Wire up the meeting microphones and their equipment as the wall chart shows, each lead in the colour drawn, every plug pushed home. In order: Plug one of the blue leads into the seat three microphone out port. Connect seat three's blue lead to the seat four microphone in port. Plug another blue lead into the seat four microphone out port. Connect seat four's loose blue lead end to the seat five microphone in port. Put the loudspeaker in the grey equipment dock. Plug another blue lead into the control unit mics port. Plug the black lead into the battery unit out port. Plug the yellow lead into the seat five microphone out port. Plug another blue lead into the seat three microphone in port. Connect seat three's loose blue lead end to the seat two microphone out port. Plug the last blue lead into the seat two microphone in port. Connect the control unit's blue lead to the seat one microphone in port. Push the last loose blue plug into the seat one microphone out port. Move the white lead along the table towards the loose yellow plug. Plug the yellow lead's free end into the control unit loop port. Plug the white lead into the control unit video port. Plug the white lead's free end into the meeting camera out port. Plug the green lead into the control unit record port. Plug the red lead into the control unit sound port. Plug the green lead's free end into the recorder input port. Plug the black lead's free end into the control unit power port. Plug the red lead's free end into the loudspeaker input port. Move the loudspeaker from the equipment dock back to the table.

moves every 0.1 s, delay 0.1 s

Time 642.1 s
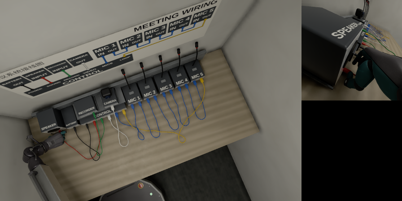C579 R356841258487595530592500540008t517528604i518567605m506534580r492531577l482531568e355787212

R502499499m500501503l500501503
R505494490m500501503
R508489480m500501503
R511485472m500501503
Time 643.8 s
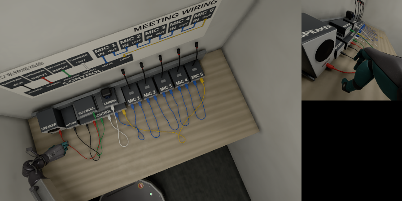C579 R362832242487595530592500540093t518490621i516612608m503587616r487565612l477550596e362779196

Rt496474484i506519491m501540491r500566489l490572484
Rt498491491i504507496m501519491r502533485l497540475
Rt500496496m501509495r502510493l501512488
R500499502t500501500i500498502m500501501r501499501l503497503
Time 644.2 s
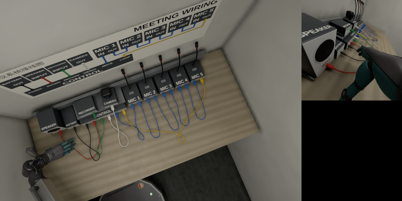C579 R362832242487595530592500540093t515464606i521630599m504630604r487631600l468622580e362779196

R498493509499500499500t500505503i500494506m500494506r501494506l502496505
R494485518498501499500t500508506i500490508m500490509r500490509
R491477527497502499500t500507506i500494505m500495504r500496504l501497503
R488472533497502499500i500494505m500495504r500495504
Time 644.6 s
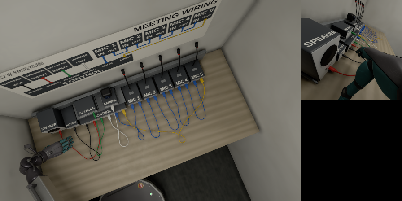C579 R359826248489595528592500539093t515470610i521622607m504622612r487623608l470617585e359774204

R487469536496502499500t501502503m500498502l501498502
R487467538496502499500t500503503
R488468537497502499500t500506504i500498501m500499500
R489471534497501499500t500500501i500499500
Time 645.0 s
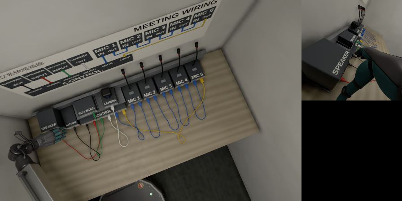C579 R354813263491597523593500536093t515474615i521619610m504620613r488621610l471615587e351762220

R490475529497501499500t500501500i500499500m500499500
R492479524498501499500t500498498m500501500
R494484518t500500499i500501500
R496489513499501500500
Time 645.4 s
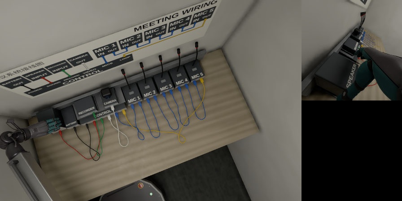C579 R350804273493598520594500535093t515476615i521618609m504621613r488621610l471615587e346754232

R498494507
R500497503500500500500m500499500
R501500501
hold
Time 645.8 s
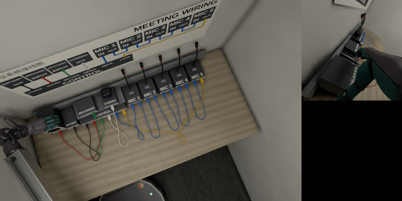C579 R349803274493598519594500535093t515476615i521619609m504620613r488621610l471615587e345753234

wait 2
R501500501
R500502503
R499503505
R499503505
R500503505
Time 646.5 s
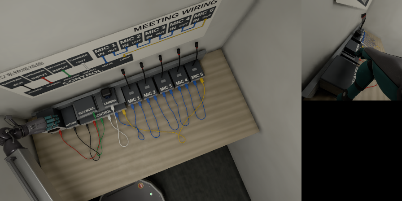C579 R349804276493598519594500535093t515476615i521619609m504620613r488621610l471615587e344754235

R500504505
R500504505500499501500
R499504504
R500504504
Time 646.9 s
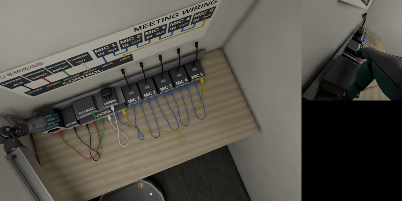C579 R348805277492598519594500535093t515476615i521619609m504620613r488621610l471615587e344755236

R500504503
R500505503
R500505502
R500506501
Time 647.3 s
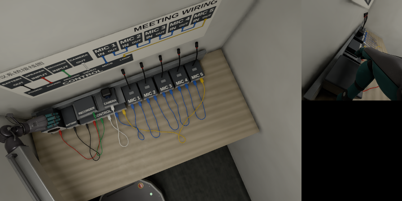C579 R348807278492598519594500535093t515476615i521619609m504620613r488621610l471615587e344757237

R501505501
R501505501
R501505501
R501506500
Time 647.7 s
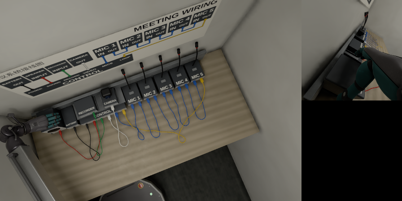C579 R348810279492598519594500535093t515476615i521619609m504620613r488621610l471615587e344759238

R501505500
R500505501
R500505501
R501506501
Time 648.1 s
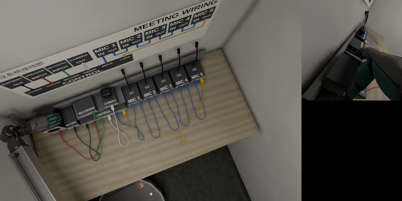C579 R348812279492598519594500535093t515476615i521619609m504620613r488621610l471615587e344761238

R501506500
R501505500
R501505500
R501504501
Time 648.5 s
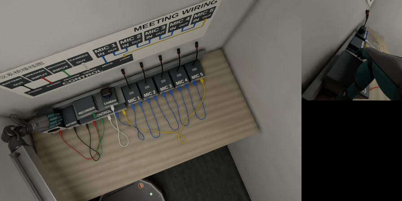C579 R348814278492598519594500535093t515476615i521619609m504620613r488621610l471615587e344763237

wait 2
R501500500
hold
Rt500504501i500495503m500497502r500497503l500498502
Rt500506502i500493504m500496503r500495504l501497503
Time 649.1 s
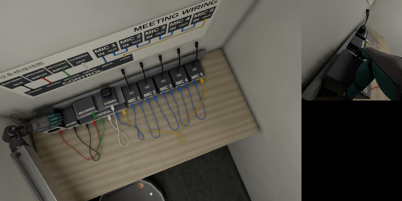C579 R348815278492598519594500535093t515476615i521619610m504620613r488621610l471615587e344764237

Ri500494504m500496503r500494504
Rt500504502i500495503m500496503r500493504l500496504
Rt500503502i500496503m500496503r500493504l500495504
Ri500495503m500496503
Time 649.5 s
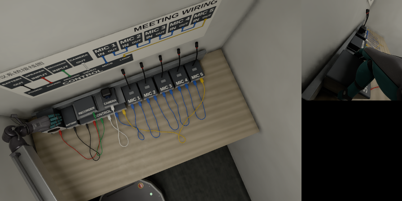C579 R348815278492598519594500535093t515482617i521611614m504615617r488613615l472611591e344764237

Ri500496503m500496503r500495503l500495503
Ri500495503m500495503r500501500l500495504
Rt500502501i500494503m500495503r500501500l500495504
Rt500503501i500499500m500495502l500496503
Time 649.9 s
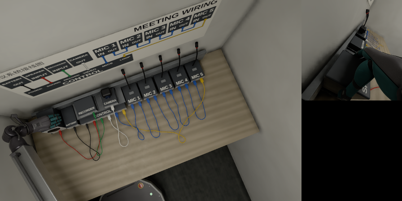C579 R348815279492598519594500535093t515484619i521608617m504609621r488611617l472605596e344764237

Rt500504502m500495502l500501500
Rm500495501
Rt500499500
Rm500495500
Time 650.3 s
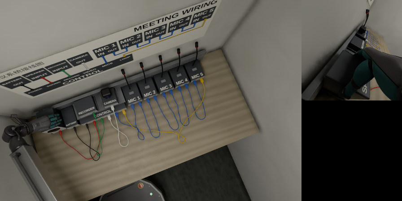C579 R348815278492598519593500536093t515487620i521608617m504603623r488612617l471606596e344763237

Rm500495500r500499500
Rm500495500
Rt500509502i500493502m500498500r500495502l500496502
Rt500526504i500486504m500494501r500495502l500496503
Rt501541502i500479505m500488501r500494502
Rt501543501i500479505m500486501r500494502l500498501
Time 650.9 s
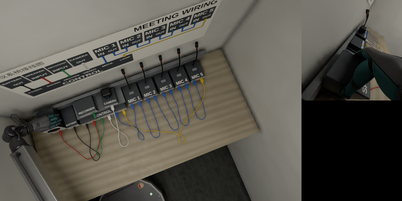C579 R348815279492598519593500536093t515489621i521605618m504600623r488609618l472604597e344763237

Rt501543500l500496502
Ri499479505r500497501l500495503
Rl500496502
Ri499477505m500486501l500498501
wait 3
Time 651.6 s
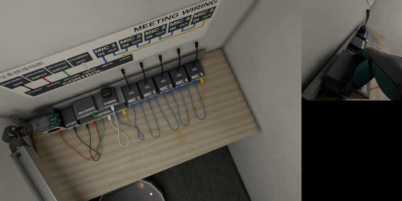C579 R348815278491598519593501536093t516491622i521607618m504601623r487609617l471605596e344763237

hold
Rt500540499i499474505m500484500
hold
R501502501500501499500
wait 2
R501491501
R502482499
R506473488
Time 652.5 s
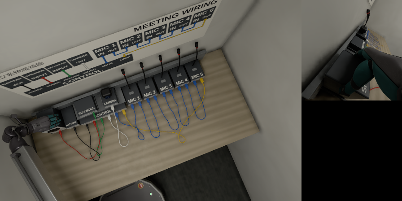C579 R348815278491598519593501536093t516491622i520606618m504601623r487608618l471604596e344763237

R512469473t501542499i500477505m501487501l500498501
R516473461
R517481457
R517481456
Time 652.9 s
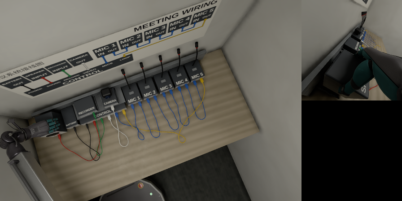C579 R352805267492598520593500536093t517492622i520607617m504601623r487608618l471604596e350754223

R518481456
R518480456
R516477460
R513466471
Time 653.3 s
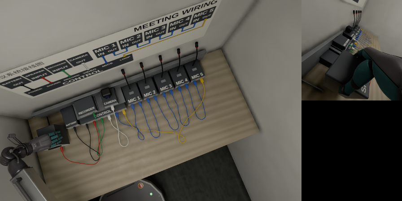C579 R358800251492598520593500536093t517492622i520607617m503601623r487608618l471604596e356751210

R512458484
R522461495
R535470500
R545483502500502500500t498542498i500475505m501486500l501499501
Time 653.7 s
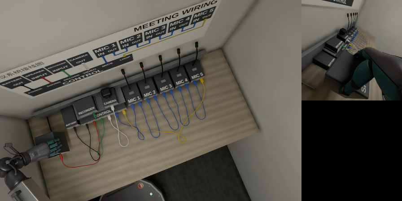C579 R364787243492598520593500536093t517492622i520607617m504601623r487608618l471604596e362739202

R548491501500503500500
R549496501500503500500
R549496501500503500500
R549495502500503500500
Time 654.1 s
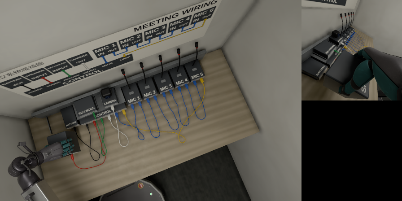C579 R386784244492598520595501533093t516492622i520607618m504601623r487608618l472605596e383737202

R548495501500503499500m500485501l500497502
R549495501500503499500
R549495501500504500500
R548495501500503500500
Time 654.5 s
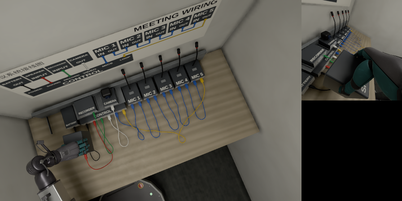C579 R406784245493598520596501529093t516492622i520607617m503602623r487608617l472605596e399737202

R549495501500503500500t498541498i501475505l500496502
R548495501500503499500
R548495501500504499500
R547495501r501496502l500499501
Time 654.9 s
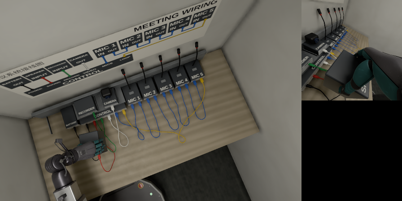C579 R426784246494598520597501524093t516492622i520606618m503602623r487608617l472604597e415737203

R547496501500503500500
R547500501500504500500
R544507501r501492503l501496502
R531520500500503499500
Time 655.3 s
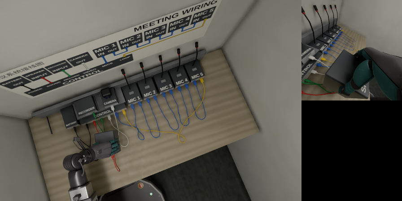C579 R445785247494598521598502520093t516492622i521606618m504602623r487610617l471605596e430739203

R518532500500503499500
R507536500500503499500r501491503l500499501
R501531500500503500500t501542498i500477505m501486500r500493503
R499522500
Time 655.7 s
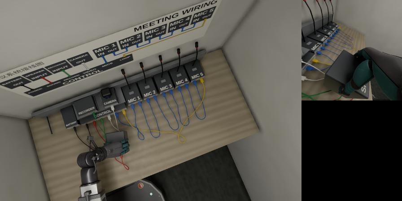C579 R453799247496598521599501516093t516492622i521606618m504601623r488609618l472604597e434751204

R499514499l500497502
R500505499m500486501r500491503l500496502
Rt498542498r501490504
R500495499500501500500
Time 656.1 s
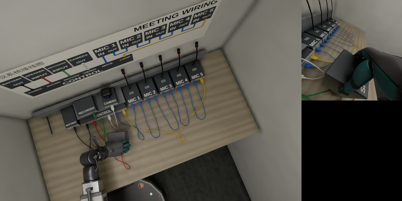C579 R452806247496598521599501515093t519492623i520607617m504601623r487610618l472603597e433755204

Ri501476505r501491503l500501499
Rt497542498r501488504
hold
Rt496542498l500499501
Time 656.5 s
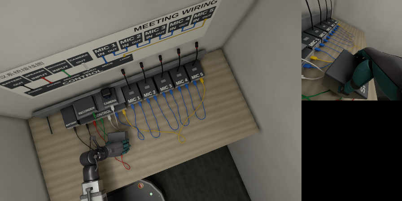C579 R452806247496598521599501514093t519492623i520606618m504601623r487610618l472604597e433755204

hold
R500496500r501492503
R500498500500499500500
R500500500
R500501500500499500500
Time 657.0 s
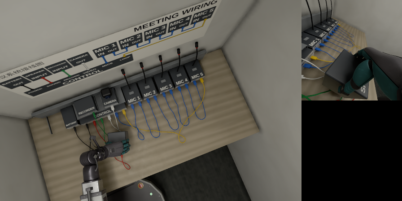C579 R452807247496598521599501515093t518492623i520606618m503601623r487610618l472603597e433755204

R500501501500499500500
R500501500
R500501500500499500500
R500500500t495542498m501486500r502490503
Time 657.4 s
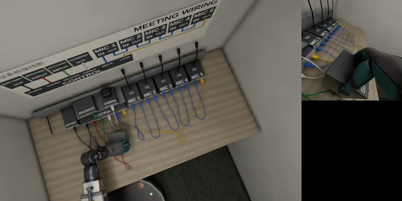C579 R452809247496598521599501516093t518492623i520606618m504601623r487610618l472603597e433758204

R501500500
R501501499
R500501499r501494502
R500501499
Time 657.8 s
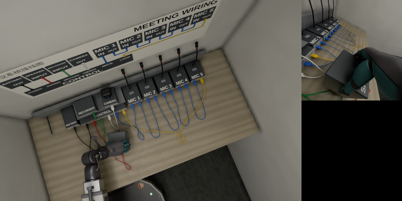C579 R452812247495598521599501516093t517492623i520606618m504601623r488608618l472604597e434760204

R500501500
R500501500
R500501500
R500502499
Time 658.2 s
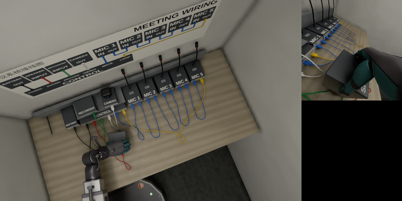C579 R452813247495598521599501516093t517492623i521607617m504602623r488609618l472604597e434761205

R500503499
hold
R500496500
hold
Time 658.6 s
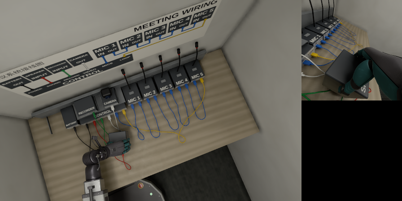C579 R452813247495598521599502516093t517492623i521607617m504602623r488609618l472604597e434761205

Rt497542498r500494502
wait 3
R500496500500500500500
hold
hold
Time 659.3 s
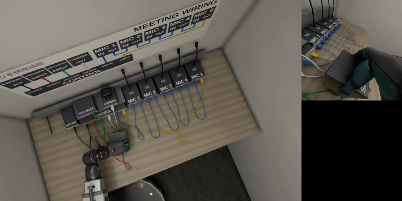C579 R452813247495598521599502516093t517492623i521607617m504602623r488609618l472604597e434760205

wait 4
Rt499542498r500495502
R500500500500500500500t498537500i500478505m500487501r500496502
Rt499517502i500490503m500494501r500498501l500499500
Rt499500500i500500499m500501500r500499500l500501500
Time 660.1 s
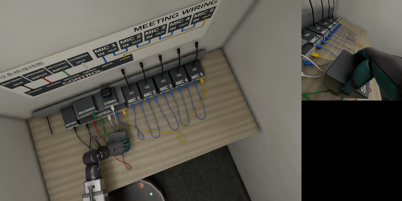C579 R452813247494598521599502516093t517492623i521607617m504602623r488610617l472604597e434761205

Rt500499500r500499500
Ri500501500r500500499l500501499
Rt499500500i500501500m500501500r500501499l500501499
Rt499499499i500502499m500502500r500502499l500502498
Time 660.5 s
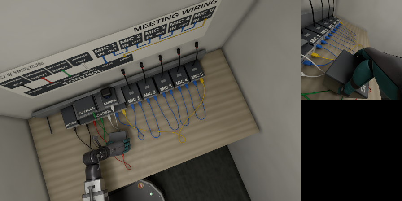C579 R453813247494598521599502517093t518489622i521609616m504603623r488610617l472605596e434761205

Rt498495497i500505496m500507498r500505497l500505496
Rt499491495i500509493m500512494r500508495l500505496
Rt500488495i500509493m500511493l499508493
R500500501t500492496i500505496m500508494r500506496l499505496
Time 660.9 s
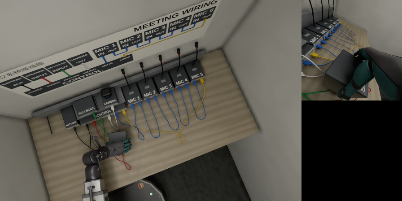C579 R452813247494598521599502516093t516481618i521617610m504614618r488618612l472612591e434760205

Rt497496498i500501500r500503498
Rt499499499i500498502r500501500l500499500
R500497499t499499499r500498501l500499501
R500492497499500499500r500498501
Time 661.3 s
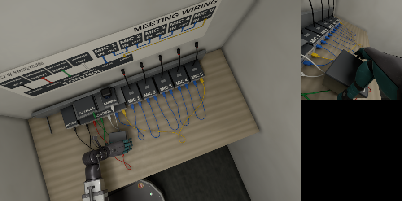C579 R452813247494598521599502516093t515477616i521617611m504618615r488620611l472613589e434760204

R501485496
R502479495
R503477494
R502478494
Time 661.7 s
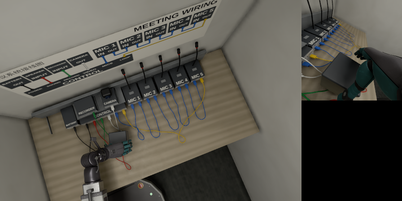C579 R453805244495598520599501516093t514477615i521617611m504618615r488618611l471613589e434754202

R501485496
R501494499
hold
hold
